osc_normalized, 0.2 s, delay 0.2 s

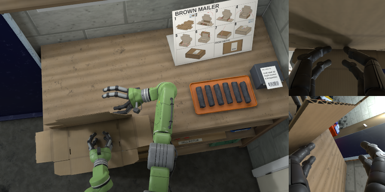R 656 -104 977, 4 96 -27, 38 23 90, 104, tips 18 -57 147, 18 62 147, -18 62 147, -18 -63 147. L 541 -28 850, 88 1 -48, -1 100 0, 25, tips 18 21 147, 18 -20 147, -18 -21 146, -18 20 147. Base. Camera 180 -190 2204, 37 -5 -93, -15 -99 -1

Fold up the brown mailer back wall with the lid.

[-0.059, 0.096, -0.098, -0.131, -0.146, 0.070, -0.75, 0.001, -0.010, 0.001, 0.000, 0.000, 0.000, 0.000, 0.000, 0.000, 0.000, 0.000, 0.000, 0.000, 0.002, 0.002, 0.000, 0.000, 0.000, 0.52, 0.000, 0.000, 0.000, 0.000, 0.000, 0.000, 0.000, 0.000, 0.000, 0.000, 0.000, 0.000, 0.000, 0.000, 0.000]
